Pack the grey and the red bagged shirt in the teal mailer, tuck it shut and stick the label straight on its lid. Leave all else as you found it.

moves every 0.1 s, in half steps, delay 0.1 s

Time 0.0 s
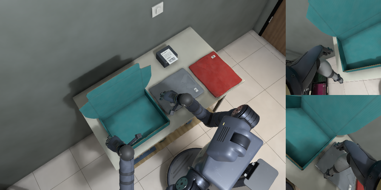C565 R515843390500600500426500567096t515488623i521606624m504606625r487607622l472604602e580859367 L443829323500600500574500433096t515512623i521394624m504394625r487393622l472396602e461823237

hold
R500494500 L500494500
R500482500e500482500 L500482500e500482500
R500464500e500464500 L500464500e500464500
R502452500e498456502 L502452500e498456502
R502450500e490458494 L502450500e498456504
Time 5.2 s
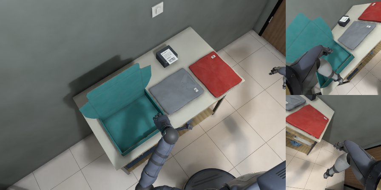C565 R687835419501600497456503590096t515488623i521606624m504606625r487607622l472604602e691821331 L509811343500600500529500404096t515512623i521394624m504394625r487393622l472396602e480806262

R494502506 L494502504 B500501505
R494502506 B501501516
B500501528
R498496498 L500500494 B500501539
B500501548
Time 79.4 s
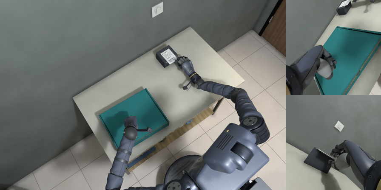C565 R536861478449544574475410536013t515532624i521560626m504561625r487561622l472562610e612817388 L460844355500600498505498400000t521456581i517452625m506456574r490460566l478461560e441798254

R481502529500502500500t500504500i500494500m500495500r500495500l500494500 L453496516500534500500
R487498520t500504500i500495500m500495500r500495500l500494500 L451498514500534500500
R496494506t500504500i500499500m500495500r500495500l501494500 L453498514500534500500
R500494502t500505500i500500499m500501500r500494500 L453496516502536500500
R500494502t500505500r500496500 L457496516502534500500
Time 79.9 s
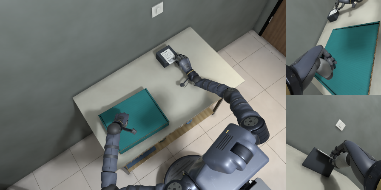C565 R533860482450544575475410536003t515537624i521555626m504555626r487554622l472554610e606817389 L448843359500600499476498403000t521456581i517452625m506456574r490460566l478461560e440796257

Rt500505500 L474498509500520500500
Rt500502499i500498500m500498500
Rt500505498i500496499m500495499
Rt501509496i499493498m500494498r500498500l500498500
Rt501510496
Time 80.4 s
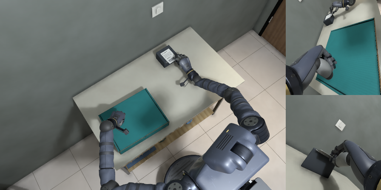C565 R533859482450544575476410536000t515541624i521555625m504555626r487551622l473553610e606816389 L444843361500600499464499407000t521456581i517452625m506456574r490460566l478461560e440795261

hold
R502500498 Lt500499502i499497501m500500501
Ri500494498 Lt499502518i499483504m500499510r500501505l500501501
Lt497519538i500468504m499487534r499498526l501503514
Lt495542541i503451500m498457548r498472551l499490538
Lt495552526i503462498m498442540r498443550l495457547
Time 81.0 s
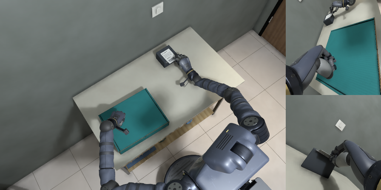C565 R532859482450544575476410536000t515543623i521555625m504555625r487549622l473551610e606816389 L444843361499600499464499407000t520458598i516437628m506456587r490461574l478463563e440795261

Lt497540507m499449518r499442530l493434528
Lt499519498i502486496r499457506l496448507
Lt500507498m500490499r500483499l499474495
Lr500491498l501492497
Ll500496498
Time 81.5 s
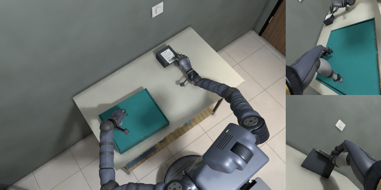C565 R532859482450544575476410536000t515542623i521555625m504555625r487549622l473551610e606816389 L444843361499600499464499407096t515510624i520396625m504395626r488397623l472402605e440795261

Ll499496498
hold
hold
Rt500508497
hold
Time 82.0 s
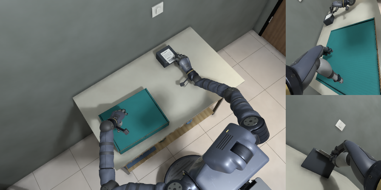C565 R532859482450544575476410536000t515542623i521555625m504555625r487549622l473551610e606816389 L444843361499600499464499407096t515512623i521394624m504394626r488393622l471396602e440795261

R504488494 L498500500500502500500t500497501i500504502m500504500r500504500l501502501
R511468484 L494498502500506500500
R519446473498500498500e586476509 L492496504502508500500t500494501i500507501m500504499r500505500l500503502
R525430467494500496500 L492498504502508500500m500504500r500504500
R528422457490500494500 L492500502500508500500t500494500i500505500m500505500r500505500l500506503
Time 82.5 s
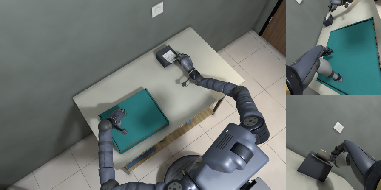C565 R535851478451545574475411538000t515543623i521554625m504554625r487549622l473551610e617814390 L442843362500600500460500408093t515507624i521400626m504398625r488398622l472398604e440795262

R522416443488498494500 L490498504500508500500t499495500i500504500m500506500r500505500l500503502
R503426428488498492500 L488498504500506500500t499495500i500505500m500505500r500505500l501503502
R473446415490500494500e536470501 L488500502500506500500t500495500i501505500m500505500r500505500l500503501
R449470410492500496500e500490506 L488500504500508500500t500495500i501505500m500505500r500505500l500504502
R433490414494500496500e476514503 L488500506500508500500t500495500i500505500m500505500r500505500l500506503
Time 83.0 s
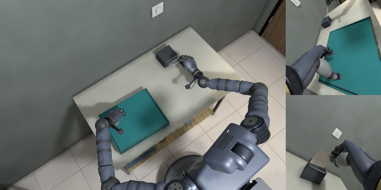C565 R536833459454556569469417547000t515543623i521554625m504554625r487549622l473551610e638804389 L439842362500600500453499412078t515499624i521407625m504406625r488406622l472404607e440795265

R427500415e458530500 L488500504500508500500t500495500i500505500m500505500r500505500l500509502
R427502417498500498500t501506498i499493497e448534498 L490498504500508500500t500495500i500505500m500505500r500505500l501507502
R427500417e442536496 L490498504500508500500t500495500i500505500m500510500r500505500l500507501
R427500417498502500500e436538494 L490498504500508500500t500495500i500505500m500505500r500505500l500505500
R427502417498502500500e430538489 L490498504500508500500t500490500i500505500m500510500r500511500
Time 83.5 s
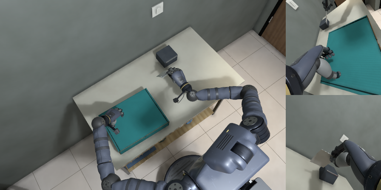C565 R516833436456559568468419549000t515543623i520554625m504554625r487549622l473551610e627811389 L436842364500600500446500416062t515492624i521415625m504416625r488414621l472415610e441795269

R427502417498500498500e426538485 L490500504500508500500t500496500i500505500m500505500r500505500l500503500
R427502417498500498500e423536479 L490500504500508500500t500489500i500510500m500505500r500510500l500504500
R427500419498502498500e419534475 L490498502500506500500t500497500i500505500m500505500r500505500l500505500
R429502417498502498500e417530471 L490498502502506500500t500490500i500510500m500505500l500510500
R429502417e415528467 L490500504502508500500t500497500i500505500m500505500r500505500l500504500
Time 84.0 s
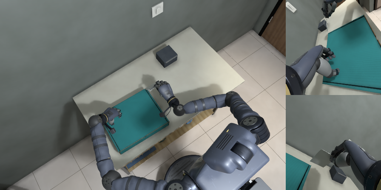C565 R495833413458561567467421551000t515543623i520554625m504554625r487549622l473551610e606821385 L433842364500600500441500419042t515482624i521425625m504424625r488425622l472422609e441794272

R427500419498500500500e415522461 L490498504500508500500t500490500i500505500m500505500r500505500l500505500
R427502417496500498500e414518455 L490498504500508500500t500496500i500505500m500505500r500505500l500505500
R427502417496502498500e414514451 L490500504500508500500t500490500i500505500m500511500r500507500
R427502417e414510447 L490500504500508500500t500496500i500505500m500505500r500505500l500505500
R427500417498500500500e418504443 L490498504500508500500t500490500i500505500m500511500r500511500l500506500
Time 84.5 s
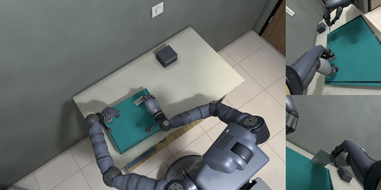C565 R475834390460563566467422554000t515543623i520554625m504554625r487549622l473551610e582827373 L431842366500600500434500424023t515472625i521434625m504434626r488433622l472431609e442793277

R429500417496500500500e416488449 L490498504500508500500t500496500i500505500m500505500r500505500l500506500
R446500436e431478470 L492498504500506502500t500495500i500505500m500505500r500505500l501506500
R475500471500500498500e466484489 Lt500497500i500505500m500502500r500503500l501504500
Lt500496498i500502499m500502499
Lt500499500i500503500m500501500
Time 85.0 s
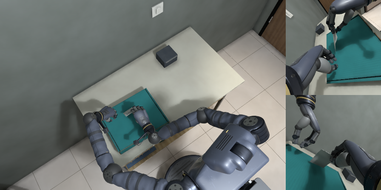C565 R461834375461564566466423555000t515543623i520554625m504554625r487549622l473551610e564825363 L428842366500600501431500428008t515465625i521441626m504442626r488441622l473439609e443792281

hold
hold
hold
R502500498
hold
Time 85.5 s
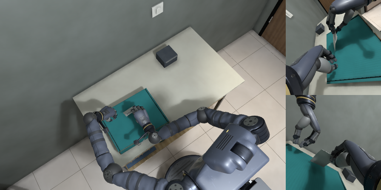C565 R462834375460564565466424555000t515543623i520554625m504554625r487549622l473551610e564825363 L428842366499600501431500428006t515464625i521443626m504442626r488442622l473440609e443792281

hold
hold
hold
R502516498e500496506
R506532496e498492512
R510534490e498492510
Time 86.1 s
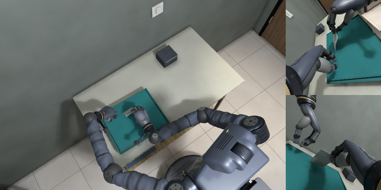C565 R462836375460564565466424555000t515543623i520554625m504554625r487549622l473551610e564824363 L428842366499600500431500428006t515464625i521443626m504442626r488442622l473440609e443792280

R513530482e502500500
R515528479e506510490
R515530479e506514488
R513530480
R511530482
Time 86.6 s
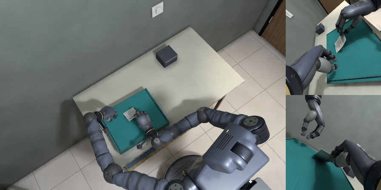C565 R465845370460564566466423555000t515543623i520554625m504554625r487549622l473551610e565825363 L428842366499600501431500428006t515464625i521443626m504442626r488442622l473440609e443792280

R511530482
R508528486
R506526490
R504522492
R502514494
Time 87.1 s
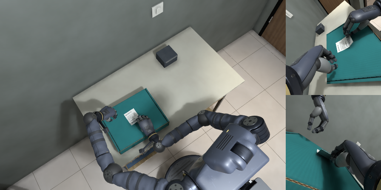C565 R468853366461564566466423555000t515543623i520554625m504554625r487549622l473551610e566829359 L428842366499600500431500428006t515464625i521443626m504442626r488442622l473440609e443792280

hold
hold
hold
L531512517
L563522534
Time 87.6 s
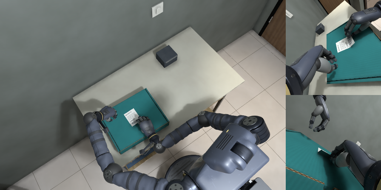C565 R468855366460564566466423555000t515542623i520554625m504554625r487549622l473551610e566829358 L428842366499600500431500428006t515464625i521443626m504442626r488442622l473440609e443792280

L575526541e511514516
L571524541
L569524540
L567528536
L549532528
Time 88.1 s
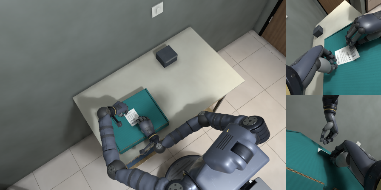C565 R468855366460564566466423555000t515542624i520554625m504554625r487549622l473551610e566829358 L447848377499600500431500428006t515464625i521443626m504442626r488442622l473440609e447797286

Rt500505498i500495498m500498499 L529534517
Rt500502500i500498500m500499500 L514532506
Rt500499500i500501500m500501500r500501500l500501500 L506528500
Rt500498500i500502500m500502500r500503500l500503500 L506516492
Rt500497500i500504500m500504500r500504500l500504500 L511516484i500499500
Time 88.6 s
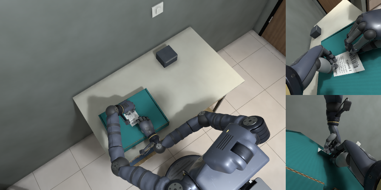C565 R468854366460564566466423555000t514541624i520554625m504554625r487549622l473551610e566829358 L455856381499600501431500428006t515464625i521443625m504442626r488442622l473440609e450801289

Rt500496500i500505500m500505500r500505500l500505500 L511516480t502499500
Rt501490500i500507500m500507500r500510500l500509500 L511514478t504500500
R500496500t501489500r500508499 L513514476
R500492500t501490500r500509500l500506500 L511514476t505502500
Rt500492500l500506500 L507514484t503502501i500498501
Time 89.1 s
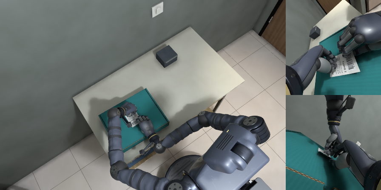C565 R468854366460564565466423555013t515533624i520562625m504562625r487559621l473560609e566829358 L458856378499600501431500428003t514462624i521444625m504443625r488442622l473440609e449802284

Lt504502501
Ri501501500 Lt503502501i501497501
Rt499497501 L500514494t503503501
hold
R502500498t499498502
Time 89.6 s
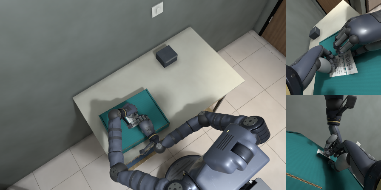C565 R468853366460564566466423555020t516528623i521563625m504563625r487564622l473566610e566829359 L458856376499600501431501428004t515462624i521444625m504443625r488442622l473440609e448803283

R504498494 Lt502504501i500497501
R506498490
R506498488 Li500497501
R506496486t497498500 Lt501504501
R506494486 Lm500499500
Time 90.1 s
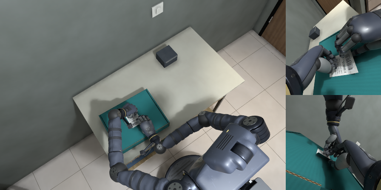C565 R469853365461564566466423555019t516530625i521564625m504563625r487564622l473566610e567829358 L458856376499600501431500428004t516463624i521443625m504443625r488442622l473440609e448803283

Li500496501
Rt500501499 Lt500505501
Rt501503499 Lt500505502
Lt499505502
R498500500
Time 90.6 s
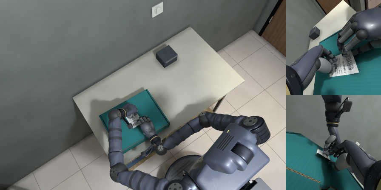C565 R470853363460564566466423555019t514529624i521564625m504563625r487564622l473566610e567830358 L459856376499600501431501428005t516463624i521443625m504442625r488442622l473440609e448803283

L498514496
R514496499t501498500i500502500m500503500r500502500l500502500 Lt499506501
R544486494e527504523 Lt499506501
R568476500498500500500t500493500i500506500m500507500r500507500l500506500e547504538 L500514490t498506501
R581470517494500498500e560502548 L507514482i500499501
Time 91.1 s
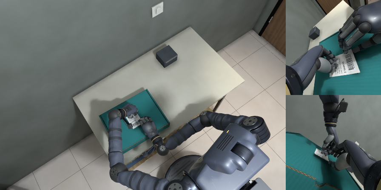C565 R475851361460564565466423555021t515529624i521565625m504565625r487565622l473568609e570830360 L459856376500600501431500428006t516463624i521442626m504442625r488442622l473440609e448803283

R587468531492500496500t500492500i500508500m500508500r500508500l500508500e572496555 L511514472t499506502e491500474
R591464539490500494500t500493500i500507500m500507500r500507500l500507500e578490555 L515514469
R592464545490502494500t500493500i500508500m501507500r500507500l500507500e582484555 L515516469t502504501
R590464547490502494500t500492500i500508500m501508500r500508500l500508500e582478551 L515516471
R590464547490500494500t500493500i500506500e586472547 L513516472t505503500i500500499
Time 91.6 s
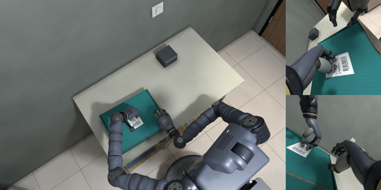C565 R499842369463571560463429560041t515519624i521575625m504575625r487576622l473578610e591829375 L462856371499600502431501428008t511465625i521441626m504442625r488442622l473440609e446802277

R590464547490500494500t500491500i500509500m500509500r500509500l500509499e591468543 L511516472t506502500
R569474534492502494500e569472530 L513516472
R531488515 L513514472t506502501
Rl500501500 L509496478t506504501i500497500m500498500r500497500l500498500
L501466484498500498500t506505501i500497501
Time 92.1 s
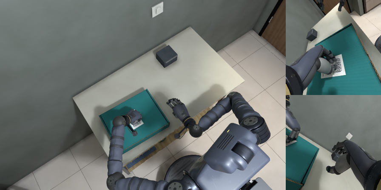C565 R519834379466577555460436566063t515508624i521586625m504586625r487587622l473589609e610822384 L465856365499600501431500428008t513465624i521442625m504442625r488442622l473440609e445803271

L483440485500496498500t501507500i500494500m500494500r500493500l500493500
L461436475502490498500t498503499
L439448460504486496500t497505499i500493499m500492500r500492500l500492500
L424458451506484494500t498505500i500493500m500493500r500493500l500493500
L416466449506482494500t499506500i500493500m500492500r500493500l500493500
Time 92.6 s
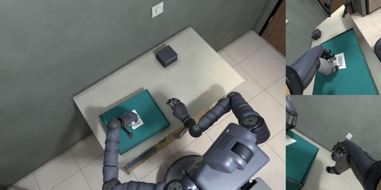C565 R519834379467577555461436566063t515508624i521586625m504586625r487587622l473589609e609822384 L458843358501600502436502423021t516472624i521435625m504436625r488435622l473432609e441797262

L416468449506480496500t499508500i500492500m500492500r500492500l500492500
L418468451506482496500i500494500m500493500r500493500e494474442
L418468451506482496500t500510500i500491500m500491500r500491500l500491500e496472448
L416468449506480496500t500506500i500494500m500494500r500494500l500495500e498474452
R500500500 L418468449506480496500t500511500i500490500m500490500r500490500l500490500
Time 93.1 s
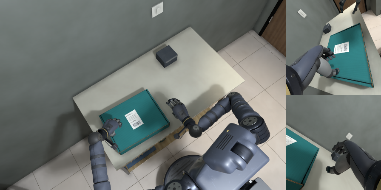C565 R519834379467577555460436566063t515508624i521586625m504586625r487587622l473589609e609822384 L435834345504599509451510414043t515482624i521424625m504424625r488423622l473421610e439791245

L435476462504486496500
L471488483t500506500
L496498498
Ll500499499
hold
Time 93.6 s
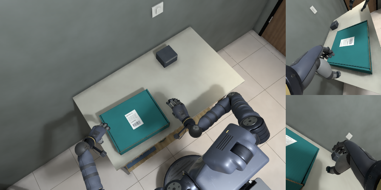C565 R519834379467577555460436566063t515508624i521586625m504586625r487587622l473589609e609822384 L421829337506599513460514410063t515493624i521414625m504414625r488413622l473412610e439787239

hold
Ll499498499
Ll499498499
hold
hold
